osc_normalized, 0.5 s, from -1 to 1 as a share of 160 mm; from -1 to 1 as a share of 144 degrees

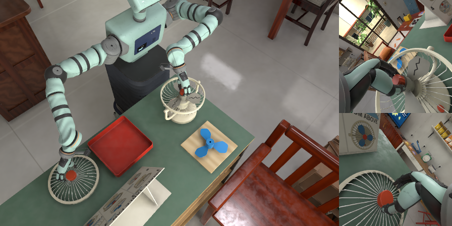R 415 -736 93, 0 0 -100, 23 -97 0, 58, tips 13 4 105, 18 75 106, 3 75 106. L 490 -93 180, -2 0 -100, -99 16 2, 23, tips 13 -21 104, 18 -57 105, 4 -58 105. Base. Camera 1000 -688 1230, -38 37 -85, 69 72 1

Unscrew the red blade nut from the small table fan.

[0.000, -0.003, -0.002, 0.000, 0.000, 0.000, -0.45, 0.000, 0.000, 0.000, 0.000, 0.000, 0.000, 0.000, 0.000, 0.000, 0.008, -0.004, 0.006, 0.001, -0.003, 0.347, 0.79, 0.000, 0.000, 0.000, 0.000, 0.000, 0.000, 0.000, 0.000, 0.000, 0.000, 0.000, 0.000]
